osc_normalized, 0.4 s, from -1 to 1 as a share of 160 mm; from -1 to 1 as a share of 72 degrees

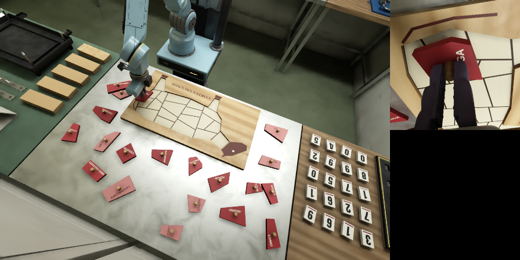R 540 33 74, 0 0 -100, -100 -7 0, 10. Base. Camera 960 373 697, -48 -10 -87, -38 92 10

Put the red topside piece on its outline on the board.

[0.002, 0.000, -0.091, -0.001, 0.002, 0.004, 0.99, 0.000, 0.000, 0.000]
